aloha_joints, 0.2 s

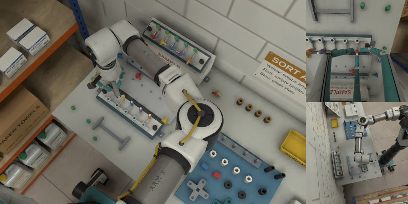R joints 83 10 -97 80 -95 81 -165, 486 107 58, 0 0 -100, 55 84 0, 23, tips 0 -18 199, 16 9 199, -15 9 199. Torso joints 490. Base. Camera 191 -249 1006, 32 20 -92, 54 -84 0
[1.454, 0.166, -1.696, 1.394, -1.663, 1.409, -2.887, 0.13, 0.000, -0.018, 0.199, 0.016, 0.009, 0.199, -0.015, 0.009, 0.199, 0.490, 0.000, 0.000, 0.000]

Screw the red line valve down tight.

[1.454, 0.166, -1.696, 1.393, -1.663, 1.410, -2.886, 0.11, 0.000, -0.014, 0.199, 0.013, 0.007, 0.199, -0.011, 0.007, 0.199, 0.490, 0.000, 0.000, 0.000]
